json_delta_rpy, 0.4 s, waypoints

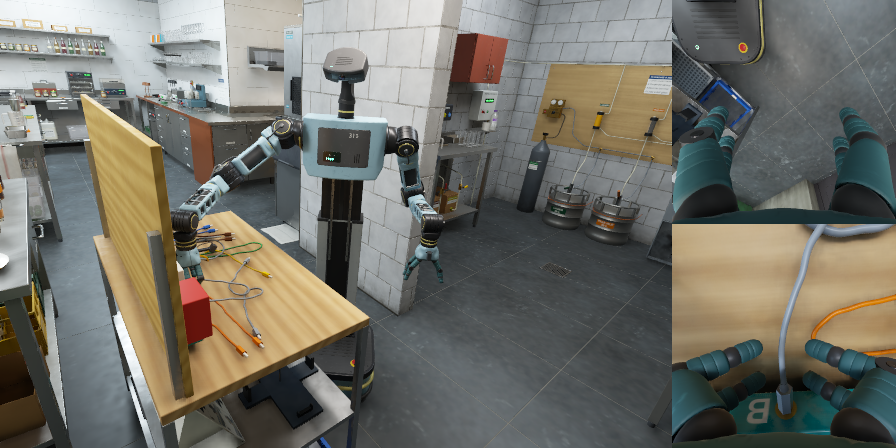R 524 -451 881, 0 0 -100, 78 62 0, 36, tips 19 -26 111, 19 26 111, -19 27 111, -19 -26 111. L 272 339 834, 0 0 -100, 0 100 0, 112, tips 19 66 131, 19 -66 131, -19 -66 131, -19 66 131. Base. Camera 1498 46 1540, -92 -4 -39, -6 100 5

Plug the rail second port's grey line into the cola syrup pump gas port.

{"right": {"position": {"x": -9.4, "y": 28.4, "z": 23.0}, "grip": 0.32, "thumb": {"thumb_x": 0.0, "thumb_y": 0.1, "thumb_z": -0.1}, "index": {"index_x": 0.0, "index_y": 0.6, "index_z": -0.1}, "middle": {"middle_x": 0.0, "middle_y": -0.2, "middle_z": -0.1}, "ring": {"ring_x": 0.0, "ring_y": -0.5, "ring_z": 0.0}}, "left": {"position": {"x": 0.0, "y": 0.1, "z": 0.0}, "thumb": {"thumb_x": 0.0, "thumb_y": 0.1, "thumb_z": 0.0}, "ring": {"ring_x": 0.0, "ring_y": 0.1, "ring_z": -0.1}}, "base": {"forward": 0.2, "left": -0.2, "turn_left": 0.0}}
